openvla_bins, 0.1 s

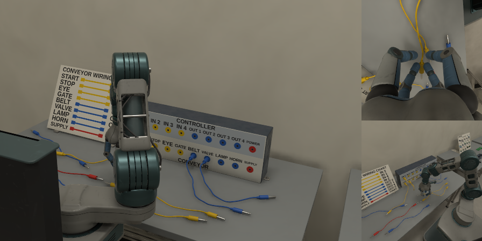R -211 155 1512, -5 93 38, -100 -6 3, 26, tips 0 -26 157, 27 0 158, 0 19 160, -19 0 160. Base. Camera 1625, 5 -92 -38

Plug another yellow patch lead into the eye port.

142 125 135 127 154 139 19 128 128 128 128 128 128 128 128 128 128 128 128 128 128 128
